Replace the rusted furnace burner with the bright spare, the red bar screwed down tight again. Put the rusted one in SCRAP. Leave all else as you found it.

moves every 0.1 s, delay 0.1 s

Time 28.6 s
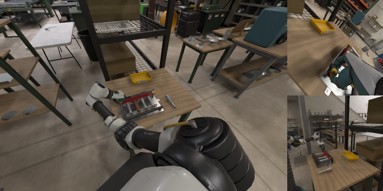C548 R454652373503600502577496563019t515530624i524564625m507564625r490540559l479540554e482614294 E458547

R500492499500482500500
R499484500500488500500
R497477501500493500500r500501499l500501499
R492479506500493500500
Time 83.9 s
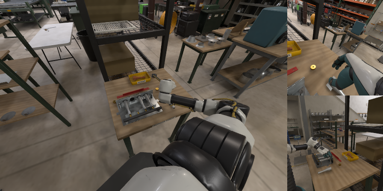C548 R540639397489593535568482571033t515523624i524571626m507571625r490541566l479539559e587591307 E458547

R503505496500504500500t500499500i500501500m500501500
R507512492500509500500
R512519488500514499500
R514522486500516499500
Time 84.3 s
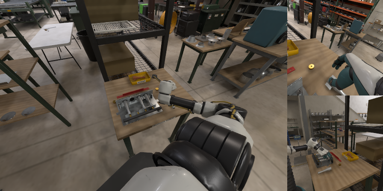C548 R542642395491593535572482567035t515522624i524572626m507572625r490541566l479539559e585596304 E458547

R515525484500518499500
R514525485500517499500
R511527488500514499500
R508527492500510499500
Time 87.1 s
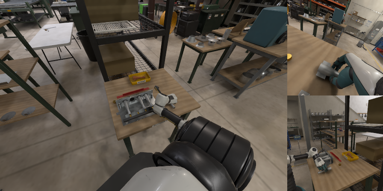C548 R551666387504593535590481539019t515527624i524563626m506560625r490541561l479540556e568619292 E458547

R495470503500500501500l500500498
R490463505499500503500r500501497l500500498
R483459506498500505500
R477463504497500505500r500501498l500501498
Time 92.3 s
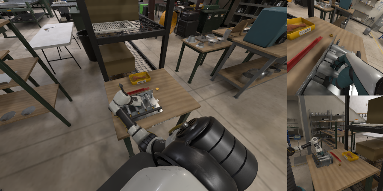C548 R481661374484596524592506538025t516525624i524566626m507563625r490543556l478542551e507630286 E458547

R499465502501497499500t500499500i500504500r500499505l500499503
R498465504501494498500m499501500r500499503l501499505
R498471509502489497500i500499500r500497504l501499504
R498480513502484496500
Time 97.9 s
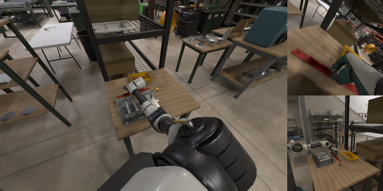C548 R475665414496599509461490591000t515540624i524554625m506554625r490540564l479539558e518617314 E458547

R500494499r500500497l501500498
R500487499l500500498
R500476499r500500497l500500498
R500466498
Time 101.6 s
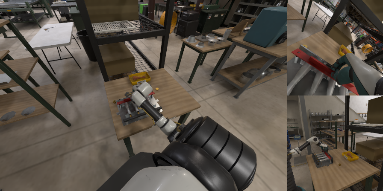C548 R484648384494599512462487592000t515540623i524554625m506554625r490542556l478542551e543628295 E458547

R498499502
R498499502
R499500500
R500502497
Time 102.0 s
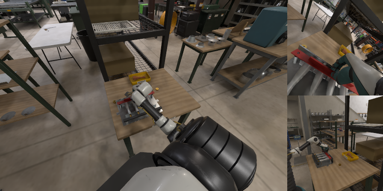C548 R484648385494599512462487592000t515540623i524554625m506554625r490542556l478542551e542628295 E458547

R500502497
R500502498
R500503498t508545468i492472484r500501500
R500502498
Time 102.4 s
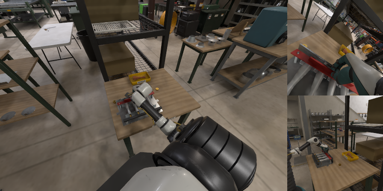C548 R484650384494599512462487592000t515540623i524554625m506554625r490542556l478542551e542628295 E458547

hold
R500499498
hold
hold
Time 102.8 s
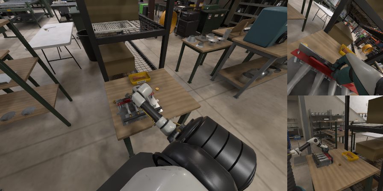C548 R484651384494599512462487592000t515540623i524554625m506554625r490543556l478542551e542628294 E458547

hold
Rt503526488i496485494m499486493
R500497497t500501500i500499500m500499500
R501497496t500498500i500502500m500502500
R501495496t500497499i500504499m500504499
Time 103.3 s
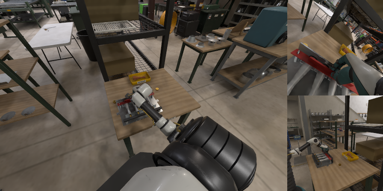C548 R484651384494599512462487592001t515539624i525555626m506555626r490543556l478542551e542628294 E458547

R501491497t500494499i500508499m500507499r500499502l500499501
R500487498t500492500i500507499m500507499r500500504l501497503
R499483499t500495501i499505500m500505500r500499505l501498505
R499482499i499501500m500501500r500499503
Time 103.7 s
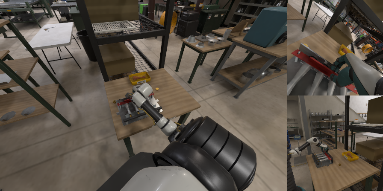C548 R484649383494599512462487592014t515533623i525562625m506562625r490542558l478540552e543628295 E458547

R499487500r500497504l500500502
Rr500498503l500500502
R500498499r500498503
Rr500500502
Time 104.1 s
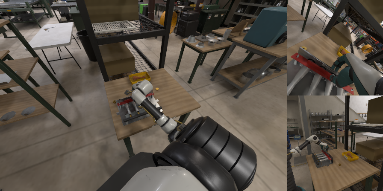C548 R484644384494599512462487592017t515531624i524563625m506563625r490540563l478539556e543627297 E458547

Rr500500502l501500502
R505498504501502500500t500488500i500511500m500511500
R516496513503506501500
R527493523505511502500l500500501
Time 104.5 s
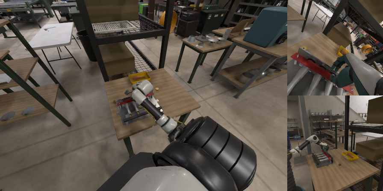C548 R485644384494599512463486592021t515529624i524565625m506565625r490540565l479539558e544627297 E458547

R536491531506514502500
R540491535505515502500t500499500
R541493536503516502500
R540495536499517501500
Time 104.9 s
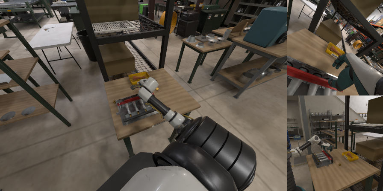C548 R498641396495598520480479596040t515519624i524574625m506574625r490540566l478539559e555620302 E458547

R539498536495517500500
R538501536492517499500
R535505533489516499500
R532511530489514500500
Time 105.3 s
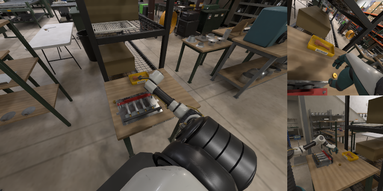C548 R515641411498599515503485599040t515519624i524574625m506574625r490540566l478539559e556613312 E458547

R529519527490511500500
R523524521493508499500
R515524513
R507519505
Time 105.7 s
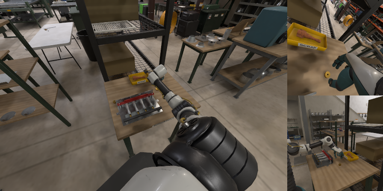C548 R527649422499600501520500598040t515519624i524574625m506574625r490540566l478539559e547609320 E458547

R503511501
R501504499
R500500499
hold
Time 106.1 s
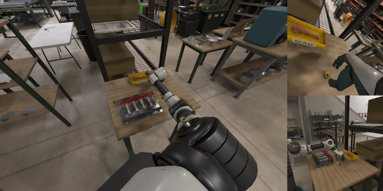C548 R530655424500600500521500598040t515519624i524574625m506574625r490540566l478539559e544609321 E458547

hold
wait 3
R499497498
hold
hold
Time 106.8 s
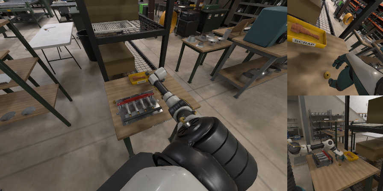C548 R529655424500600501520499598040t515519624i524574625m506574625r490540566l478539559e544609321 E458547

hold
R500509499500501500500
R499520499
R499524499
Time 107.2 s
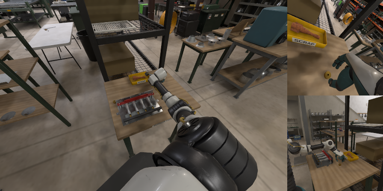C548 R529657424500600500521500598040t515519624i524574625m506574625r490540566l478539559e543609321 E458547

R499519499500500500500
R500514499
R500510498
R500505498
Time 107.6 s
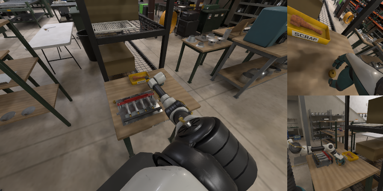C548 R529666425500600500521500598040t515519624i524574625m506574625r490540566l478539559e539610321 E458547

R499501498
R500499499
hold
hold
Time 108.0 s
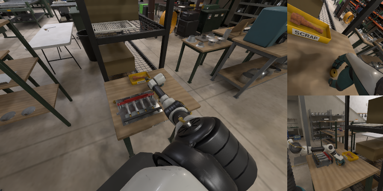C548 R529667425500600500521500598040t515519624i524574625m506574625r490540566l478539559e538611321 E458547

hold
Rt500505500i500496500m500496500
hold
R500498498i500496500
Rt500504500i500496500m500496500
Ri500496500m500496500
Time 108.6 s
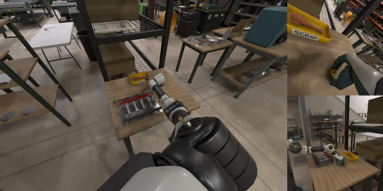C548 R529667425500600500521500598031t515524624i524570625m506570625r490540566l478539559e538610321 E458547

Rt500504500i500496500m500496500
Rt500504500i500496500m500496500
Rt500504500i500496500m500496500
Rt500499500i500496500m500501500
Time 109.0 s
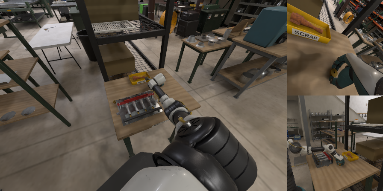C548 R529667424500600500521500598023t515527624i524565625m506566625r490540566l478539559e538611321 E458547

Ri500496500
Rt500507498i499499499m500497499
Rt501519495i499495498m500492498r500501498l501500498
Ri499495498m500491498r500500497
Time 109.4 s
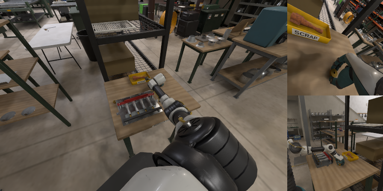C548 R529667424500600500521500598023t515526624i524563625m506566625r490540566l478539559e538611321 E458547

Rt501514497m499493498l501501497
Rt501515496i499493498m499491497r500500497
Rt501518494i499491497m499490496r500500497l501500498
R500493498t501519494l500500498
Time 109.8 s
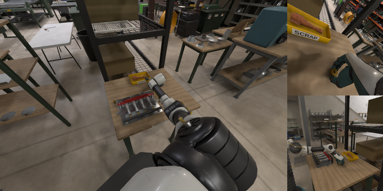C548 R529667425500600500521500598019t516530624i524563625m506565625r490540563l479540556e539611321 E458547

R500485498t501520493i498490497m500489495r500500497l500500498
R500472499500502500500m500488495l500500498
R499461499500505500500t502521493r500501497l500501498
R499455497500508500500t502524492i498489497m499487495l500501498
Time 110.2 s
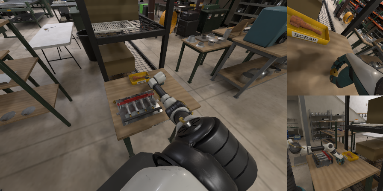C548 R529662424500600500522500597018t516530624i524563625m506565625r490540559l479540554e541610320 E458547

R498457494500510500500t502526490i498487496m499486494r500501498
R495466489500512500500t502527490r500501499l500501499
R491477483500515500500r500501499l500501499
R488488477500517500500m500486494
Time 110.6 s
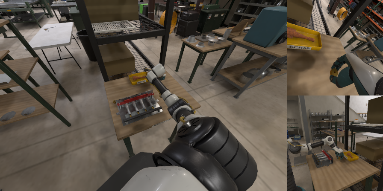C548 R528646423500600500535500594018t516530624i523562625m505564625r490541557l478541552e543608322 E458547

R487494474500519500500
R486497473500519500500r499501499
R486498472499519500500
R486499473499519500500
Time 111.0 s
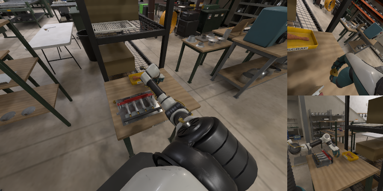C548 R523643413500600501558499581018t516530624i523562625m505564625r490542556l478542551e539613318 E458547

R486499473500519500500
R487500475500518500500
R489501478499515500500
R491504484499511500500
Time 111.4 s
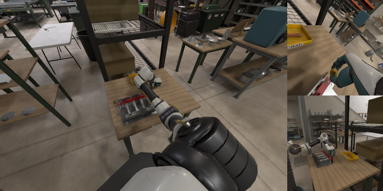C548 R518644403500600501577500563018t516530624i523562625m505564625r490542556l478542551e532617315 E458547

R495509490500506500500
R498510495500503500500
R500507497
hold
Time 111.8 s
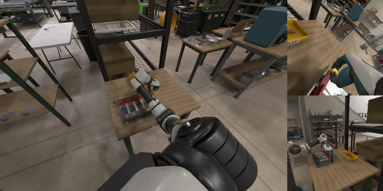C548 R516647398500600500584500554018t516530624i523562625m505564625r490542556l478542551e528618313 E458547

hold
R499498498
Rt501526490r500501500
hold
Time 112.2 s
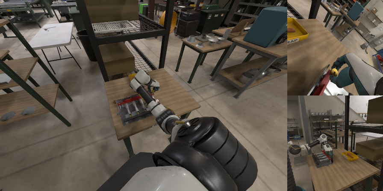C548 R516648398500600500584500554018t516530624i523562625m505564625r490542556l478542551e528619313 E458547

R500498499
R500500499
R499502500
R499503499
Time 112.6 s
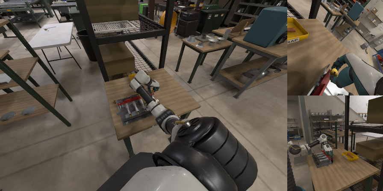C548 R516649398500600500584500554018t515530624i523562625m505564625r490543556l478542551e528619313 E458547

R499502499
R501500499
R502499500
R501499501
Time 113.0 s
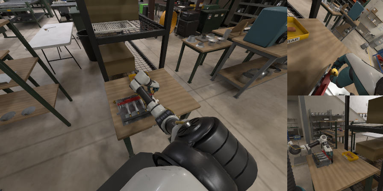C548 R516650399500600500584500554018t515530624i523562625m505564625r490543556l478542551e528619313 E458547

R498499501
R497498499
R496498497
R498498495
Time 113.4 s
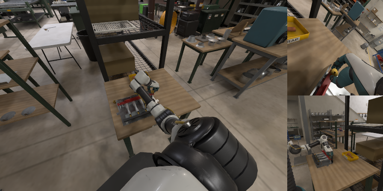C548 R515650399500600500584500554018t515530624i523562625m505564625r490543556l478542551e527619313 E458547

R499498494m500485493
R501499495
R502499496
R503499498
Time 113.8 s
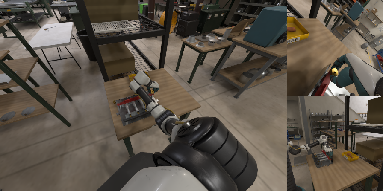C548 R515650398500600501584500554018t515531624i523562625m505565625r490543556l478542551e527619312 E458547

R502499500
R501500500
R499500498
R498501498
